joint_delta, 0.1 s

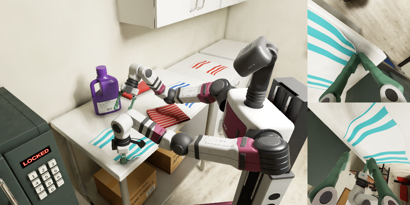R joints 52 40 99 69 -107 -41, 572 -246 143, 42 46 -79, -91 27 -33, 50. L joints 79 -15 36 9 -103 39, 571 -27 14, 7 -4 -100, -7 100 -4, 0. Torso joints 688. Camera 472 628 727, -6 -84 -54, -100 8 -2

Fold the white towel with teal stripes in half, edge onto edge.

R500500498499500498500 L496500504508509502505
